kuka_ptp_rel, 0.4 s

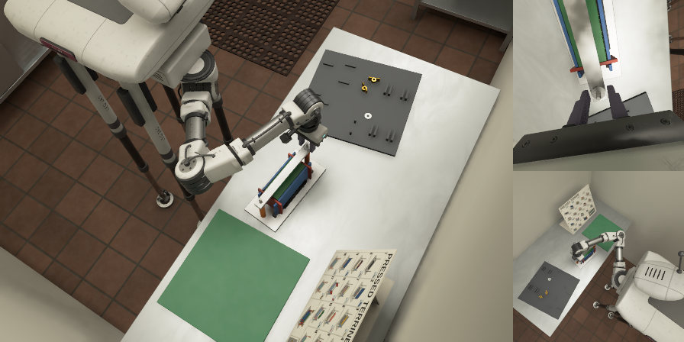R joints 60 101 -74 123 107 -98 -17, 620 19 136, 0 -1 -100, -99 12 0, 31. Torso joints 627. Base. Camera 964 -615 1416, -30 33 -89, 85 53 -9

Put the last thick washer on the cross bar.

PTP_REL {A1 -0.41, A2 1.33, A3 2.05, A4 -1.25, A5 2.10, A6 -1.25, A7 -0.11}
GRIP(32.8)
